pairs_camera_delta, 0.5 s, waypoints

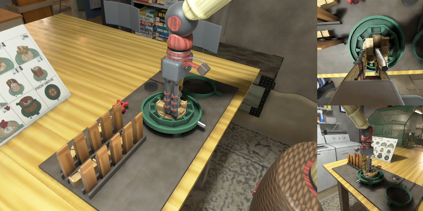R 50 3 731, -3 78 63, 55 -52 66, 21. Camera 558, 2 -78 -63

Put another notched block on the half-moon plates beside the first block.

position x=+0 y=+1 z=+0 rotation rx=+0.0 ry=+0.0 rz=+0.1 grip=+13
